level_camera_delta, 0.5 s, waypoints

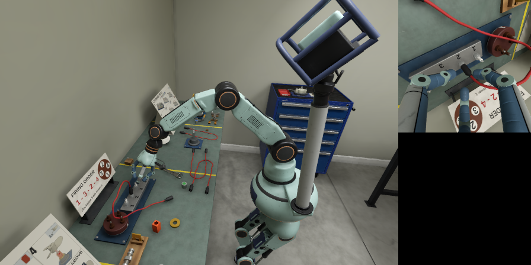R -271 727 805, -39 87 -29, -75 -48 -45, 36, tips 0 -26 146, 22 13 146, -22 13 146. Base. Camera 857, 1 50 87, 100 -2 0

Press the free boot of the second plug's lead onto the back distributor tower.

R545500490520493466501t500500500i500500500m500500500 B499500500
